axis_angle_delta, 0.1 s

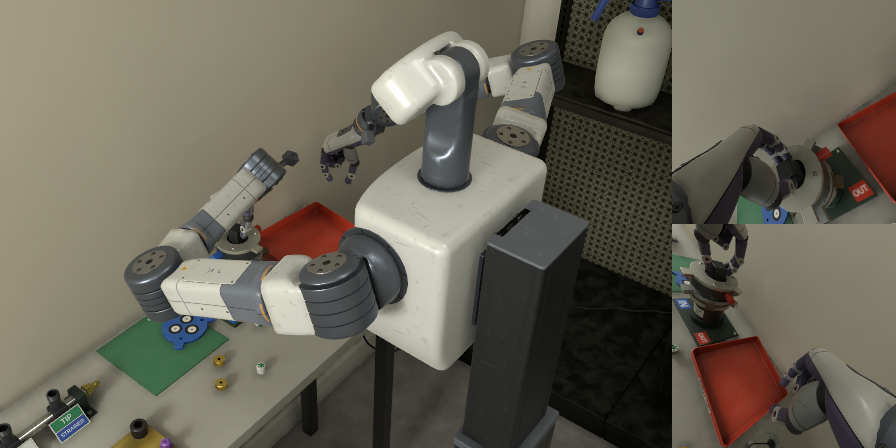R 529 -320 182, 0 0 -100, 90 43 0, 16, tips 15 25 124, 15 68 125, 6 43 74, -10 41 66, -21 39 59. L 566 -30 187, 0 0 -100, -100 -1 0, 22, tips 15 -29 124, 23 -66 125, 6 -66 125, -10 -41 58, -22 -41 53. Base. Camera -473 859 1227, 52 -60 -61, -76 -65 -1

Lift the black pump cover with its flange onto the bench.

right position: -0.1 0.0 0.1; rotation: 0.04 -1.00 -0.05 0.1; gripper: 1.5; thumb: 0.0 0.0 0.0; index: 0.0 0.0 0.0; middle: 0.0 0.0 0.0; ring: 0.0 0.0 0.0; little: 0.0 0.0 0.0
left position: -0.1 0.0 2.4; rotation: 0.02 -1.00 0.07 0.1; gripper: 0.7; thumb: 0.3 -3.1 -1.4; index: -0.2 1.8 -0.6; middle: 0.0 1.5 -0.7; ring: 0.0 -0.1 -0.1; little: 0.0 -0.1 -0.1
